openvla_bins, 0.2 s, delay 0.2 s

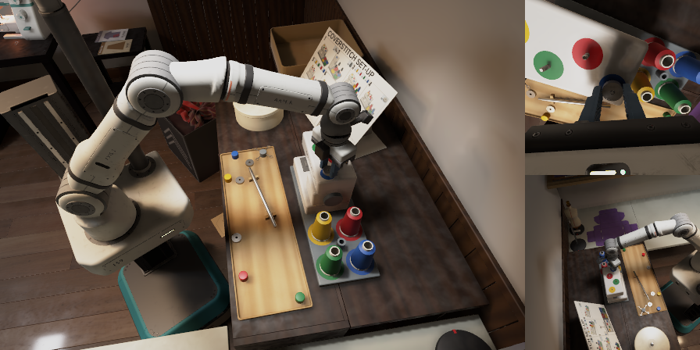R 177 -18 853, 5 60 80, 54 66 -52, 29. Base. Camera 1762, -5 -60 -80

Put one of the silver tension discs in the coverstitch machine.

128 129 129 128 128 128 53 128 128 128
